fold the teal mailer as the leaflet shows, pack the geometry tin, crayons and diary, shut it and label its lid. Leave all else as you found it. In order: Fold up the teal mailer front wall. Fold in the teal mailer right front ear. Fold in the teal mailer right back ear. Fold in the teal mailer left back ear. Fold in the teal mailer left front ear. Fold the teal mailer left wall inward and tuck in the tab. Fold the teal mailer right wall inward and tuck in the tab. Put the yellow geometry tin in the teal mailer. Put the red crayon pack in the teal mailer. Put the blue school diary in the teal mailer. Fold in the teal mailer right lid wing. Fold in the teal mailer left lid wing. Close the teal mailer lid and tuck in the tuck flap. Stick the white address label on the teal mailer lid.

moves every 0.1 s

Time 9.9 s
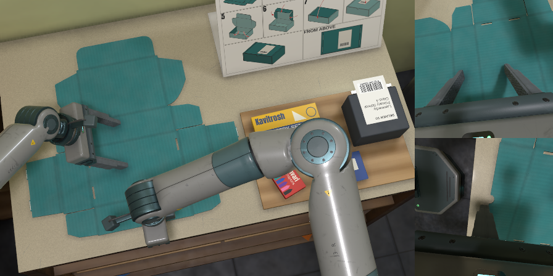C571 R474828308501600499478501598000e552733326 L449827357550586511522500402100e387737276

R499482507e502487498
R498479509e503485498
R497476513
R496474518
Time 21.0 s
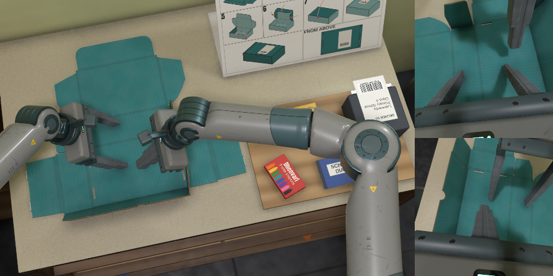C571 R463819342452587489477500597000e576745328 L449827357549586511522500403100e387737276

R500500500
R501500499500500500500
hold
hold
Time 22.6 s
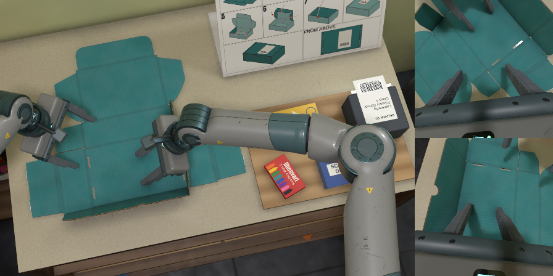C571 R463827342451586489477500597061e576751328 L427816355531595507467518407105e384728271

hold
hold
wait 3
L501500501
hold
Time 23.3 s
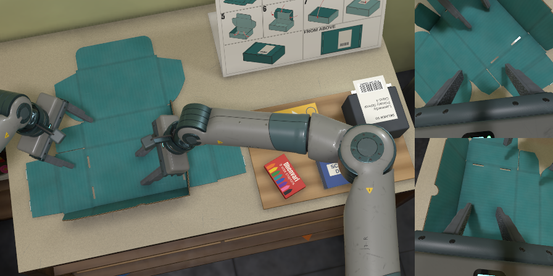C571 R463827342451586489477500597061e576751328 L427816355530595507465518408105e384728271

hold
hold
L491502501501511503460
L482504501502522507460
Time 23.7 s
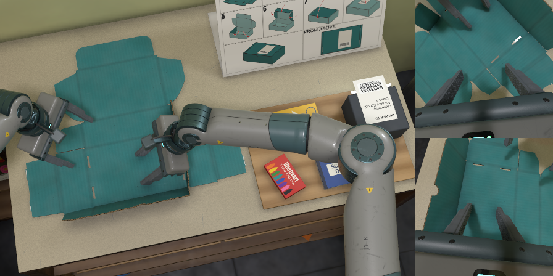C571 R463827342451586489477500597061e576751328 L426816355529595506462518409105e384728272

L475507502503530510460
L472508502503533512460
L471508502503535512460e512505511
L471507503503535512460
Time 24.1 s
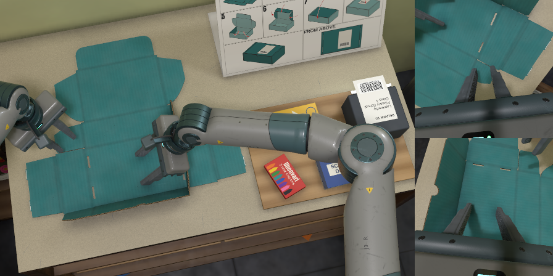C571 R463827342451586489477500597061e576751328 L417819356518598501429514431025e387731275

L471508503503535512475
L471510503503534512500
L475514502503529511500
L481518501502522508500
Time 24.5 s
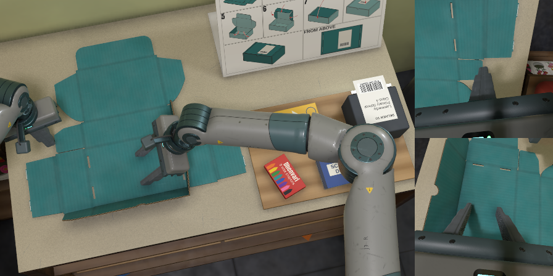C571 R463827342451586489477500597061e576751328 L407822357504600499406504466000e388732276

L490522501501513505500
L498522501
L505516501
L508508501
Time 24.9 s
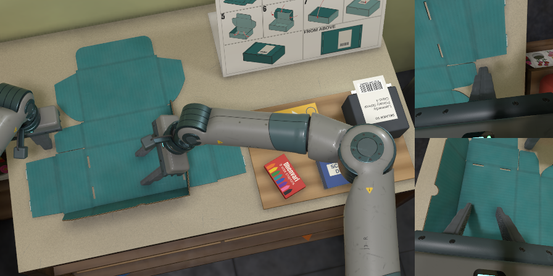C571 R463827342451586489477500597061e576751328 L404829357500600500403500477000e389736278

L510501502
L512501502
L510498502
L506495501
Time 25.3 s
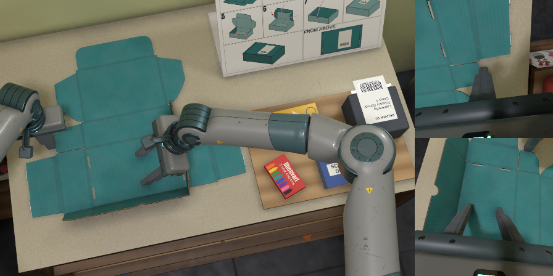C571 R463827342451586489477500597061e576751328 L406830358499600500403499477000e390736278

L507491501
L507486501
L509482501e504489500
L511479502
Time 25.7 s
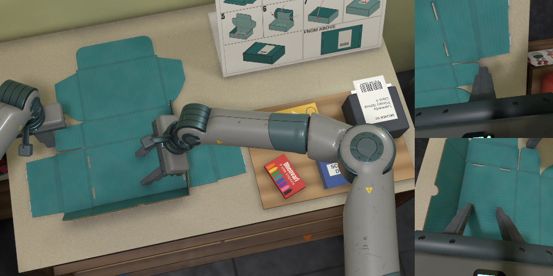C571 R463827342451586489478500597061e576750328 L407826358499600500403499477000e390734278

L516477503
L520476503
L525478504
L529481505
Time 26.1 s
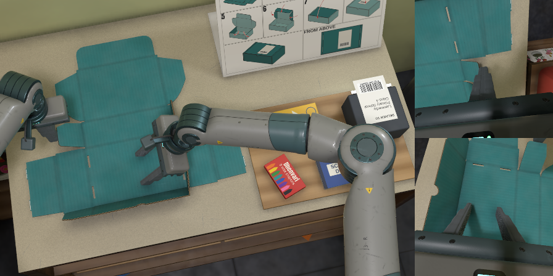C571 R463827343451586489478500598061e576751328 L411817359499600500403499477000e393729279

L533487506
L535493507
L536499507
L535506507
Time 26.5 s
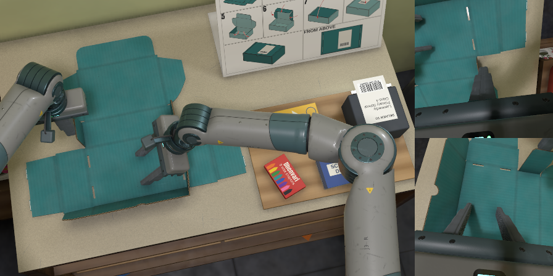C571 R463827343450586489478500598061e576751328 L421814361500600500403500477000e399727282

L533515507
L529522506
L523526505e518513511
L516527503e514514509
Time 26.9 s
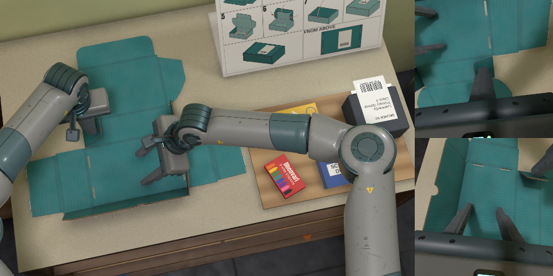C571 R463827343450586489478500598061e576751328 L433820364500600500403500477000e405731287

L510524502
L506519501
L503511501
L500504500
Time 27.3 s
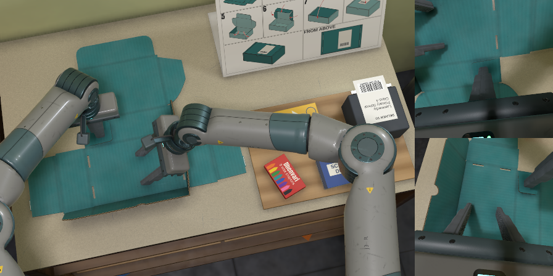C571 R463827343450586489478500598061e576751328 L436827365500600500403500477000e407734289

L495494502
L489484505
L482476511
L478473516
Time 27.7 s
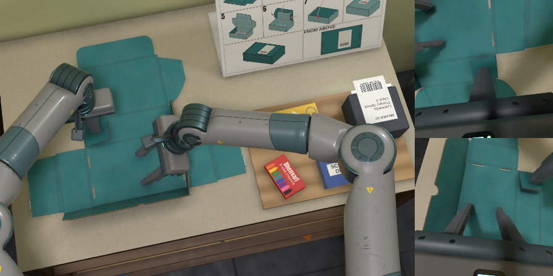C571 R463827343450586489478500598061e576751328 L433823366500600500403500477000e407733288

L475478522
L474486525
L478501523
L485511516
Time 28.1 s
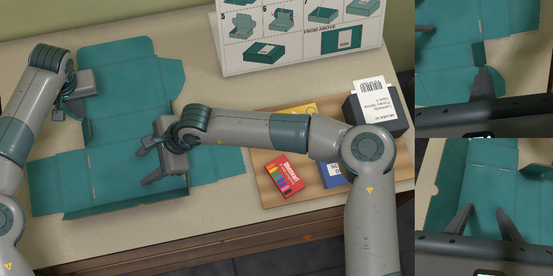C571 R463827343450586489478500598061e576751328 L424818375501600500403501477000e412736291

L493510502502500501500
L499500489503500501500
L502489481505500502500
L505482480506500502500
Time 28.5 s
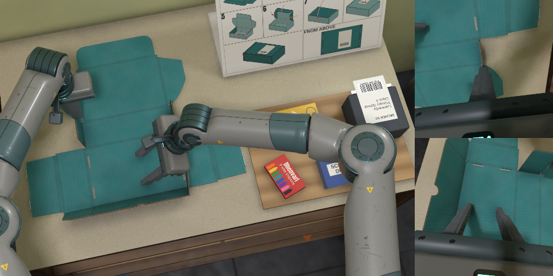C571 R463827343450586489478500598061e576751328 L423820374500600502403500477000e408735289

L507481479506501501500
L508483477506501501500e477472481
L509486474505500501500
L510489473505500501500
